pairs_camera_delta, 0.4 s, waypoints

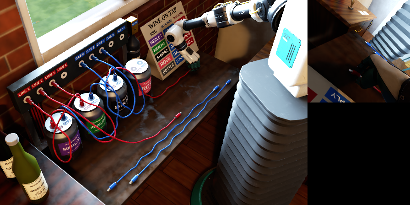R 209 -194 1819, 4 63 77, 86 36 -35, 12, tips 14 34 123, 21 60 126, 4 62 124, -12 57 121, -27 58 109. Base. Camera 1187, 1 -69 -72

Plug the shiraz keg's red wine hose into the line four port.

position x=+0 y=-34 z=-34 rotation rx=-0.1 ry=+0.1 rz=+0.3 grip=-12 thumb thumb_x=+4 thumb_y=+19 thumb_z=-7 index index_x=-1 index_y=-15 index_z=-6 middle middle_x=+0 middle_y=-5 middle_z=-2 ring ring_x=+0 ring_y=+0 ring_z=+0 little little_x=+0 little_y=-1 little_z=+0 | base forward=+0 left=+0 turn_left=+0.0
